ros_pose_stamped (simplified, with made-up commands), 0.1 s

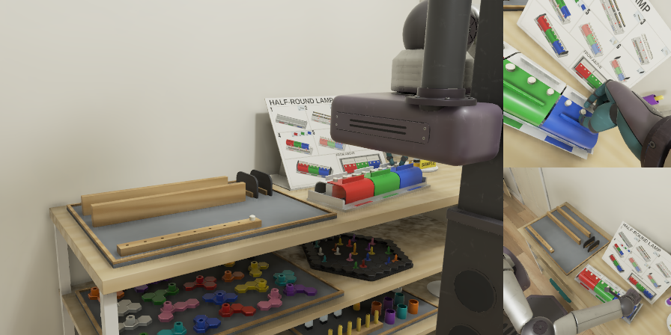R 471 -436 80, 0 0 -100, 99 11 0, 8, tips 15 31 124, 15 64 125, 7 43 74, -10 41 66, -21 39 59. Base. Camera -440 708 369, 81 -54 -22, -55 -83 1
pose: {position: {x: 0.4710, y: -0.4359, z: 0.0796}, orientation: {x: -0.667, y: -0.745, z: 0.000, w: 0.001}}
gripper: {position: 0.0077}
thumb: {thumb_x: 0.0148, thumb_y: 0.0309, thumb_z: 0.1245}
index: {index_x: 0.0151, index_y: 0.0638, index_z: 0.1252}
middle: {middle_x: 0.0067, middle_y: 0.0432, middle_z: 0.0739}
ring: {ring_x: -0.0097, ring_y: 0.0407, ring_z: 0.0660}
little: {little_x: -0.0213, little_y: 0.0390, little_z: 0.0594}
base: {forward: 0.0000, left: 0.0000, turn_left: 0.000}

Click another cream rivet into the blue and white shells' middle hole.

pose: {position: {x: 0.4708, y: -0.4360, z: 0.0758}, orientation: {x: -0.667, y: -0.745, z: 0.000, w: 0.001}}
gripper: {position: 0.0073}
thumb: {thumb_x: 0.0148, thumb_y: 0.0311, thumb_z: 0.1245}
index: {index_x: 0.0150, index_y: 0.0626, index_z: 0.1252}
middle: {middle_x: 0.0067, middle_y: 0.0432, middle_z: 0.0740}
ring: {ring_x: -0.0098, ring_y: 0.0407, ring_z: 0.0662}
little: {little_x: -0.0208, little_y: 0.0391, little_z: 0.0595}
base: {forward: 0.0001, left: -0.0002, turn_left: 0.000}
